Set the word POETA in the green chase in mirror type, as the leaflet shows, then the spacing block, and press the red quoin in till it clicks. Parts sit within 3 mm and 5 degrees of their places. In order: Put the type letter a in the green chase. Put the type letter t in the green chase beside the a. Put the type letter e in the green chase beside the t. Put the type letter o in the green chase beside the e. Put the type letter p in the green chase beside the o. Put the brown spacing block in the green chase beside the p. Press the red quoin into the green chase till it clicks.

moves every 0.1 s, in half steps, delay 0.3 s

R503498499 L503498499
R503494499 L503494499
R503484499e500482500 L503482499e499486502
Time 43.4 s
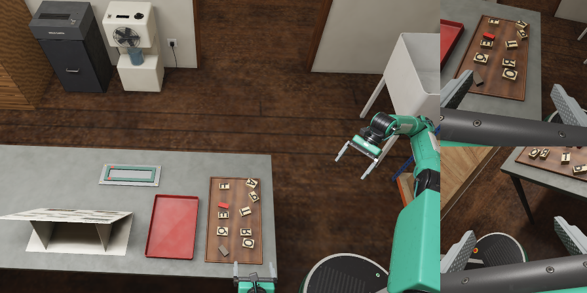C555 R636782422448565444436514576110e735797485 L538794333501555584600501498110e587812226

R503468499e500468500 L501468498e499468502
R503456499e499454502 L501454498e499458502
R504446497e497444505 L503446499e496454504
R501446498e497444505 L503446499e496454504
R501450498e499448502 L503452499e496456503
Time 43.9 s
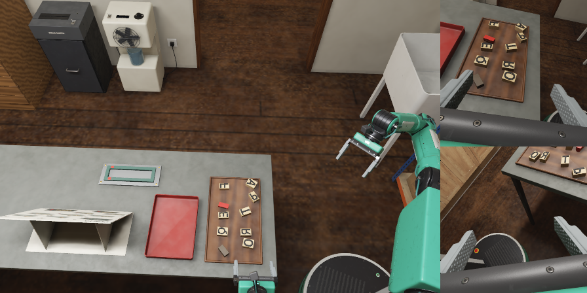C555 R636776423448565444436514576110e735791486 L538788333501555584600501498110e587806226

R503456499e502454501 L503456499e499458502
R503456499e502456501 L503456499e499458502
R503458499e500456500 L501458498e499458502
R503458499e500456500 L501456498e499458502
R503458499e500456500 L503458499e499460502
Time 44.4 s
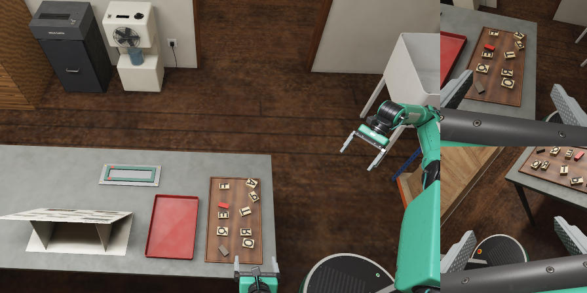C555 R636763422449565444436514576110e735778486 L538775334501555584600501498110e586794226

R503462499e500462500 L503464499e502462501
R503474499e502472496 L503474499e504468500
Re500486496
hold
R501498498 L501498498
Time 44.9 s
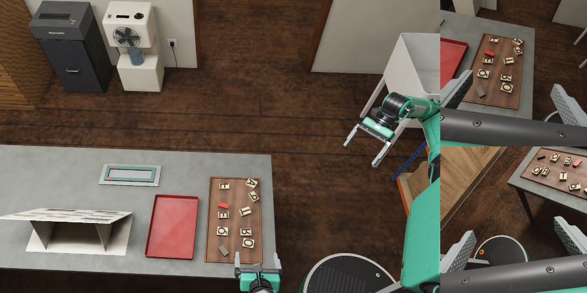C555 R636753423448565445437514576110e735768486 L538765334501555583600501498110e587784226

hold
hold
hold
B501497501
B503493502
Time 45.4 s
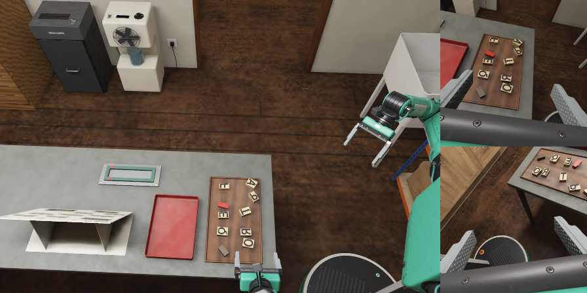C555 R635753423449565444436514576110e735768486 L538765334501555583600501498110e587783226

B505488503
B507484505
B509479506
B511474507
B513469509
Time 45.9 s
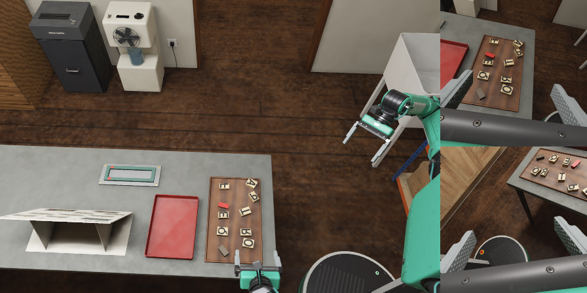C555 R634753426449565444436514575110e733768491 L538765337500555584600501499110e588783230

B515466511
B517461511
B518457512
B519454514
B521451515
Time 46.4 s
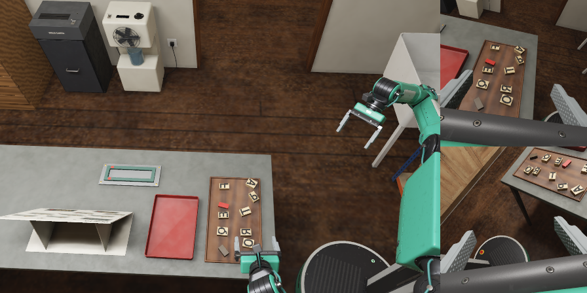C555 R631753443451565442433514573110e727768510 L538765349497555584600501503110e591783245

B523447515
B525443516
B526441517
R503500504 B526439518
B527436519
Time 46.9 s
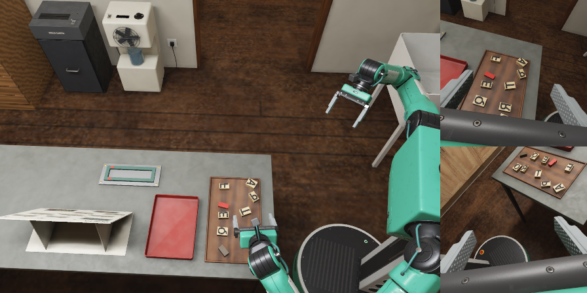C555 R624753468454565440429514569110e717768541 L536765370493555583600501508110e595783268

B528435519
B529433520
B530431520
B530430520
B531430520
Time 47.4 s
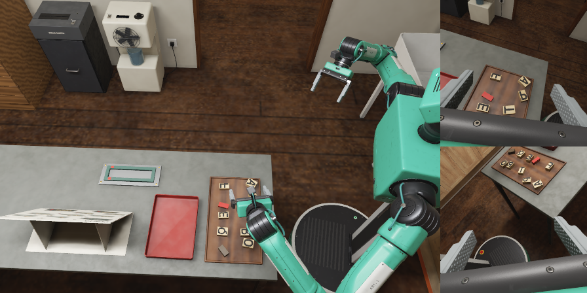C555 R613753500458565437425514564110e701768579 L532765396487555583599501515110e598783298

B531430521
B531430521
B530430521
B530431520
B530432520
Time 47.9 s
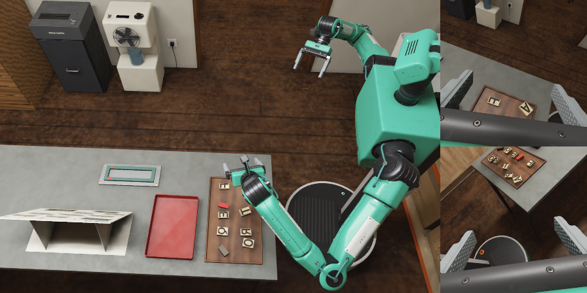C555 R599753534463565434420514558110e680768619 L526765424481555581597501523110e599783331

B530432519
B528434519
B527436519
B526440518
B526441517
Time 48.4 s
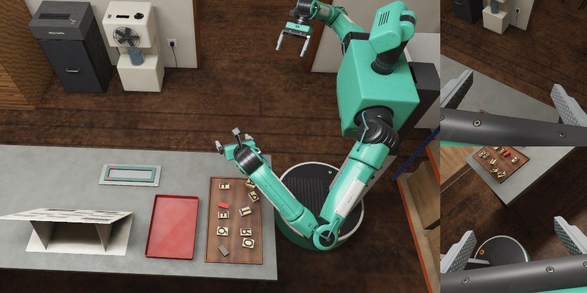C555 R582753566468565431416514552110e657768657 L518765451475555580595501530110e598783364

B524445516
B523447516
B521450515
B520454513
B518458512
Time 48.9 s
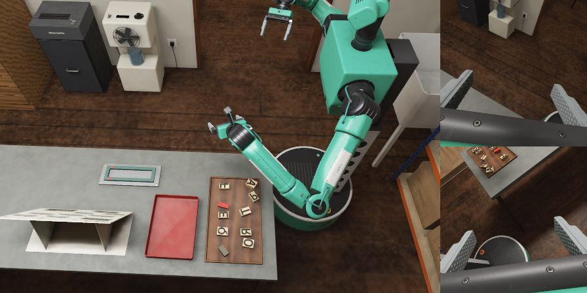C555 R567753591473565429413515547110e636768687 L510765473470555578593501536110e595783391

B516462511
B514465510
B513470509
B511475508
B509480506
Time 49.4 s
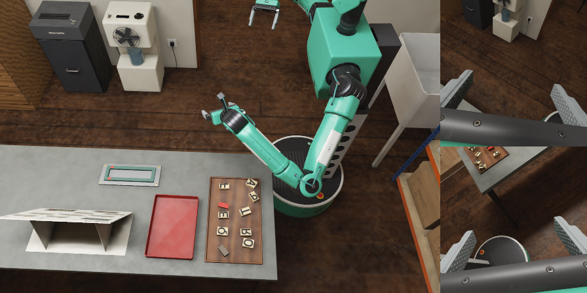C555 R555753609476565428411515543110e620768707 L503765488466555576592501540110e592783410

B507484504
B505488503
B502493502
B501497502
B504497504
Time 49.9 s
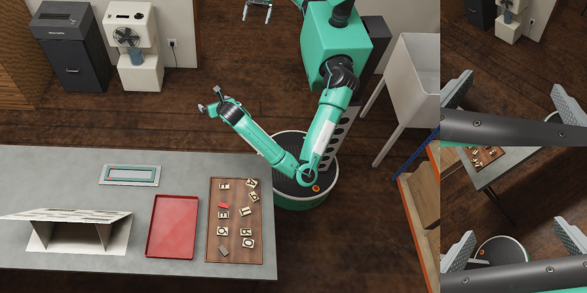C555 R549753617478565428410515541110e611768717 L499765495465555576591501542110e590783419

B510494509
B516489516
B522485522
B528481527
B534478533
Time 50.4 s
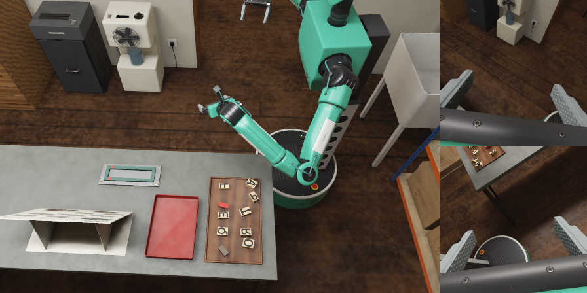C555 R544753617479565427409514539110e603768719 L498765493463555575590501544110e590783420

B538475538
B543472542
B547469546
B552467551
B555464554
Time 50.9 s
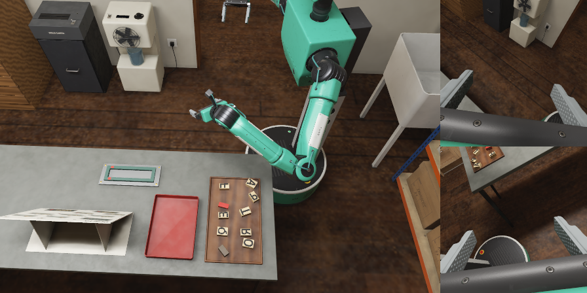C555 R518753615489565425405514527110e564768723 L488765486454555569583501555110e588783425

B558463556
B560462559
B561461560
B562460560
B563460561
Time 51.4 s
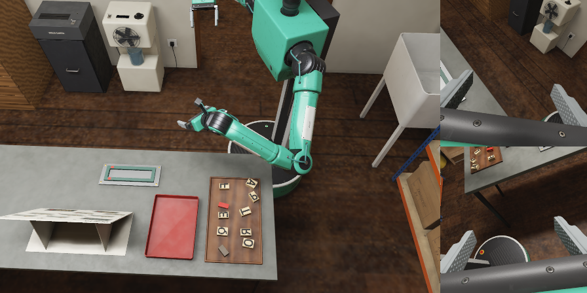C555 R478753604504565424401514507110e502768719 L474765473441555559571501571110e585783433

B561461560
B561462559
B559463557
B556464555
B554465553
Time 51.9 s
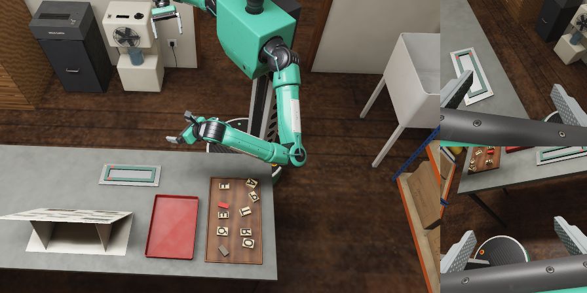C555 R437753584521565427402515485110e435768701 L463765454429555544553501585110e580783440

B550467549
B546470545
B542473541
B538475537
B532479531
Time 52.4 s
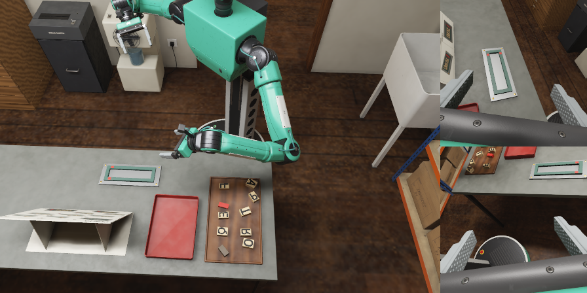C555 R407753559534565432407515467110e383768674 L457765437422555530536501593110e575783445

B526482526
B520486520
B514490515
B508495508
hold
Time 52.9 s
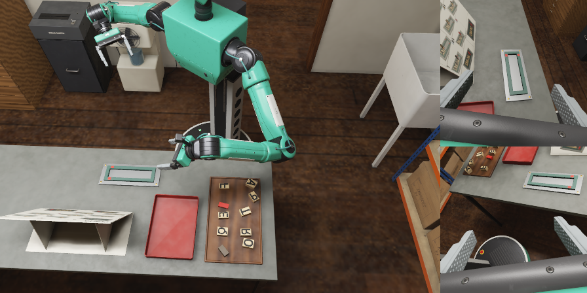C555 R392753542542565437411515457110e355768654 L455765426419555521526501597110e572783448

hold
hold
hold
hold
L516512504501494494460
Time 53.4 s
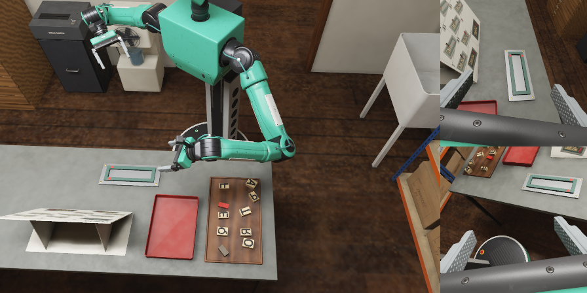C555 R391753540542565437412514455110e352768651 L455765425419555520524501597110e571783448

L537524507505488487460
L562540511503480477460
L580552511501472467477
L593558511496464460500
L597560511493460456500
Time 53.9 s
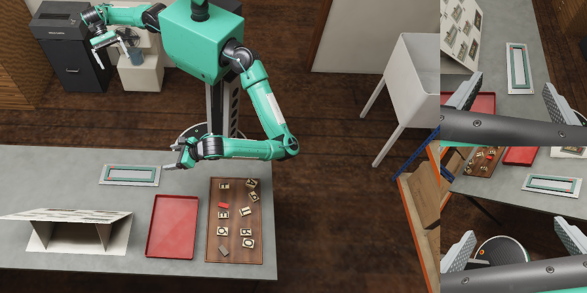C555 R391753540542565437412514455110e352768651 L462770426423562515516497599069e579780450

L599560512489456456500
L604562512488454458500
L605564513488452467500
L607566514488452474500
L598564514494458486500
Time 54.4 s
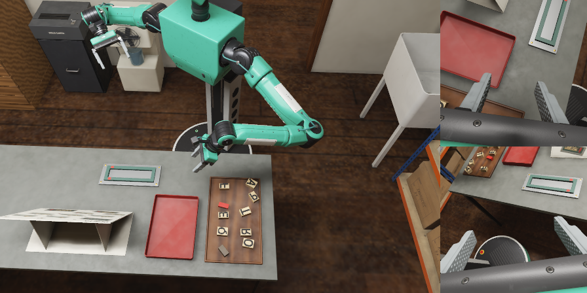C555 R391753540542565437412514455110e352768651 L487786429452586485479505598062e601763458

L586562516498464495500
L581566516504466502500e513338527
L585572518507466508500e503370529
L591578519509464513500e503414530
L595582521510464516500
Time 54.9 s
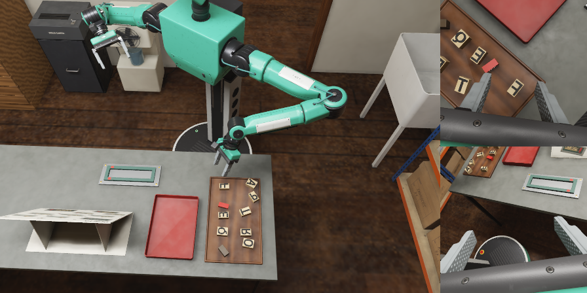C555 R391753540542565437412514455110e352768651 L512804433472590467445513583062e614724468

L591576519509464513500
L587568519505466507500
L571554515503472504500
L550538512499478502500
L529522505498486499500
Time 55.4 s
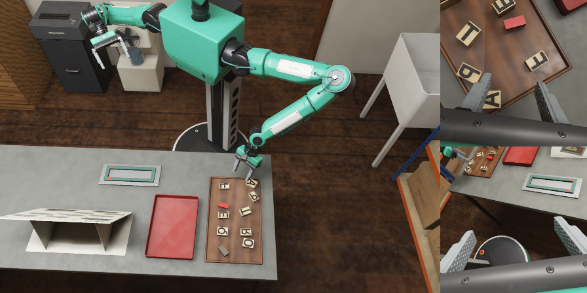C555 R391753540542565437412514456110e352768651 L535825437472589465421500561062e615711475

L513508502
hold
hold
hold
hold
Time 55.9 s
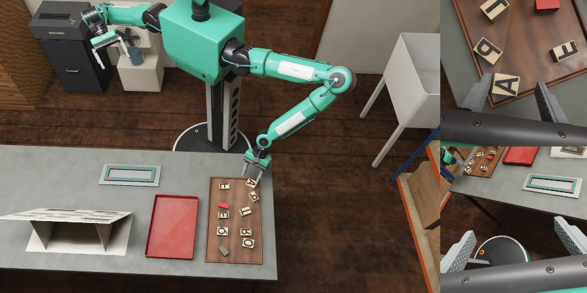C555 R391753540542565437412514456110e352768651 L542830438476589461415500553062e617713477

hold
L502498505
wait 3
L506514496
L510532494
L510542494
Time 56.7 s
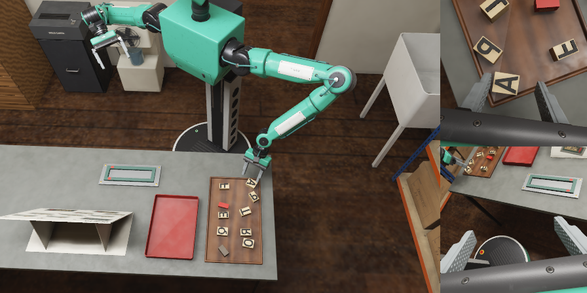C555 R391753540542565437412514456110e352768651 L543830439476589461415500553062e617713477

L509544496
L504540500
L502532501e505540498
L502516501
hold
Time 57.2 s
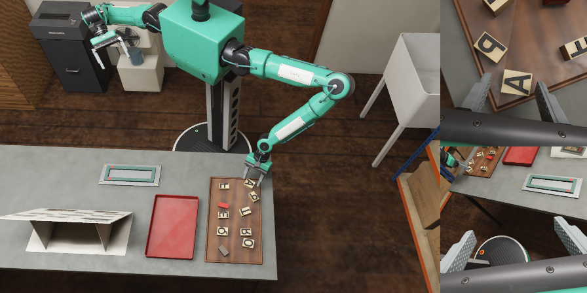C555 R391753540542565437412514456110e352768651 L544840437476589462415500553062e617721474

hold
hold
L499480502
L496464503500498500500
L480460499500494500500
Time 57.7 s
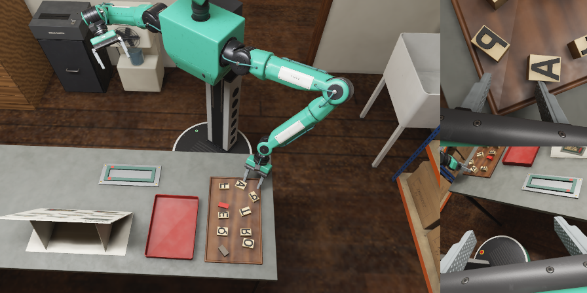C555 R391753540542565437412514455110e352768651 L545843437476589461415500553062e618724474

L462466496500492500500
L445480493500490500500
L444498492500488500500
L462518495
L483532498
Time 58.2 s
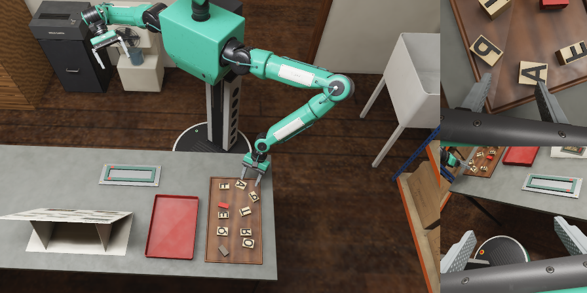C555 R391753540542565437412514456110e352768651 L539835436478589460413500549062e618725474

L497534501
L501528503
L501516503
hold
hold
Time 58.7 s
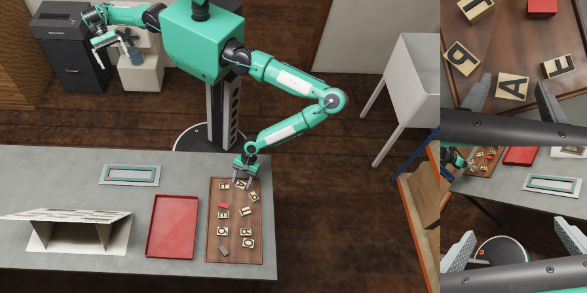C555 R391753540542565437412514456110e352768651 L532841435480589460411500545062e615735469

L502498501
L502498501500498500467
hold
hold
hold
L501496503
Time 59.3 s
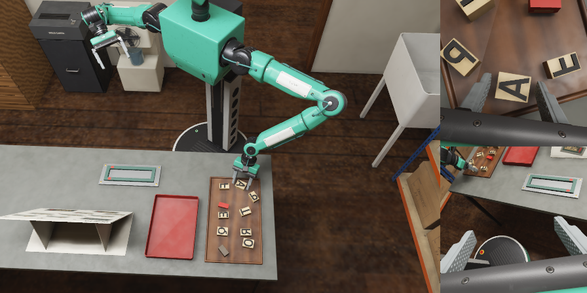C555 R391753540542565437412514456110e352768651 L532843435480589460410500544047e615736469

L501478503
L495458502500502500500
L468446506501510498500
L436446511500518496500
L407458511499526493500
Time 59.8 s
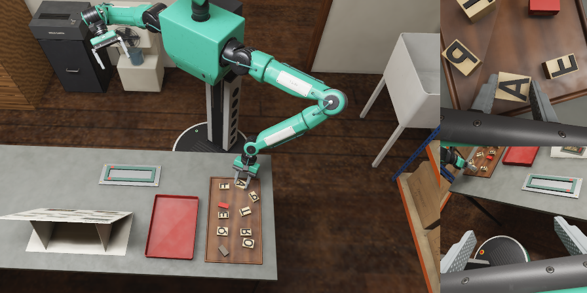C555 R391753540542565437412514456110e352768651 L532839435480589460411500545044e616733470

L391474512496530491500
L382478512494532490500
L381478514492532489500e428604443
L382478517491532491500
L383480515493532492500
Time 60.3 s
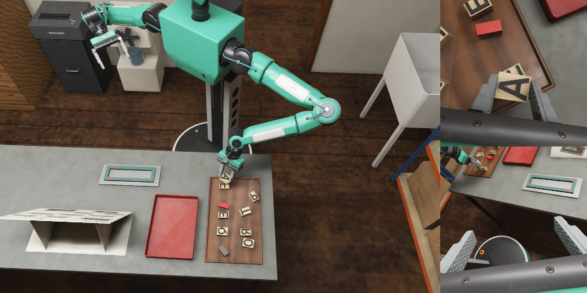C555 R391753540542565437412514456110e352768651 L507829438477590463424507564044e608750462

L382488517497534492500
L380494516501534494500
L379500517504536497500e391552458
L379506517508536502500e395538465
L381510518512538504500
